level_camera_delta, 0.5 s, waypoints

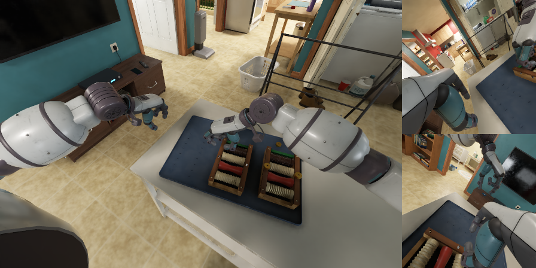R 77 567 421, -3 100 -2, -94 -2 35, 15, tips 25 33 134, 26 83 135, 9 55 93. L -172 510 510, 9 98 16, -51 18 -84, 26, tips 21 -26 154, 22 -90 155, 9 -54 93. Camera 1473, 0 76 65, 100 0 0

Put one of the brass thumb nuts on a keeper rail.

R500498500500500500499t500500500i500501500m500500500 L500500500500500500517t500516501i503482502m498491527
